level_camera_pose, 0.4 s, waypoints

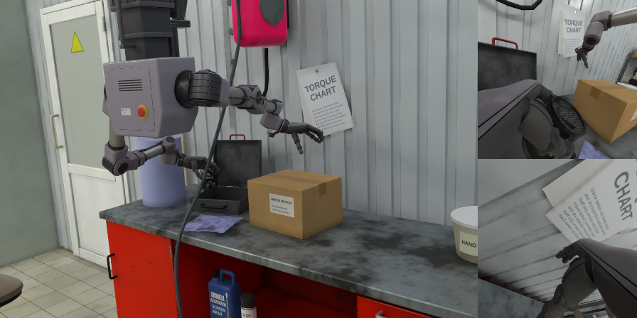R 300 378 2189, 51 79 -33, 81 -32 50, 96, tips 15 -12 123, 26 105 124, 5 106 125, -16 106 122, -40 102 103. L -175 486 2235, 54 63 -56, -81 21 -55, 75, tips 15 -3 125, 25 -96 127, 5 -91 125, -15 -91 122, -37 -92 108. Base. Camera 680, -1 19 98, 100 7 0
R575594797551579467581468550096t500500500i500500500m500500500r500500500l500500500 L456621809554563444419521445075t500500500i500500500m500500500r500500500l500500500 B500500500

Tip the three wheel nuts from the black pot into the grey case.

L463628822565571473433536435060t502479499i502502500m500509499r499502500
